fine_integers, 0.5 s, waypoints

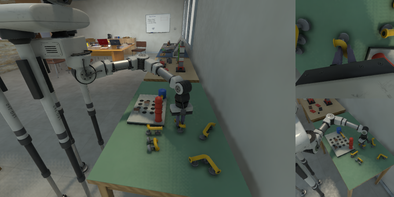R 766 -43 43, 0 0 -100, -98 -19 0, 15. Base. Camera 664 -664 538, -11 87 -47, 99 10 -3
76570,-4346,4290,-24232,19975,-84,1476,0,0,0

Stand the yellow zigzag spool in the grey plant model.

74832,3335,10148,-23602,20656,-139,0,-1,0,0
